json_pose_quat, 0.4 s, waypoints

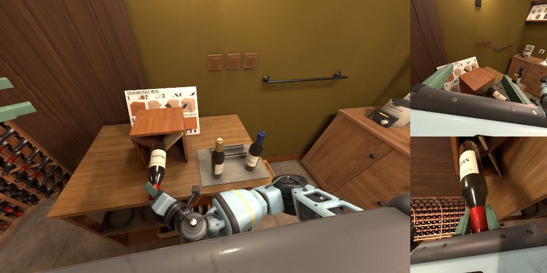R 355 132 172, 75 63 -20, 3 -33 -94, 30. L 437 343 484, 73 -68 -11, -69 -71 -18, 110. Base. Camera 112 -12 616, 72 -11 -68, -15 -99 0
{"right": {"position": [0.355, 0.132, 0.172], "rotation": [0.531, -0.739, 0.226, -0.346], "gripper": 0.030}, "left": {"position": [0.437, 0.343, 0.484], "rotation": [0.187, 0.666, -0.335, 0.639], "gripper": 0.110}, "base": [0.000, 0.000, 0.000]}

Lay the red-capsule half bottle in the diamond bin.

{"right": {"position": [0.483, 0.131, 0.173], "rotation": [0.534, -0.737, 0.218, -0.353], "gripper": 0.001}}
